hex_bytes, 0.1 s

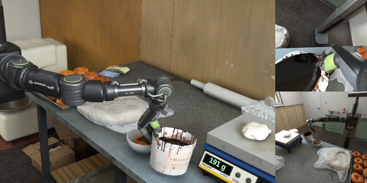R 79 717 1240, 42 90 7, -90 40 19, 0, tips 18 41 111, 27 59 112, 5 55 115, -12 51 110, -28 53 98. Camera 859, 1 39 92, 100 -3 0

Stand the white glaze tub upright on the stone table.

7E782785B800800800FFF800800800800800800800800800800800800800800800
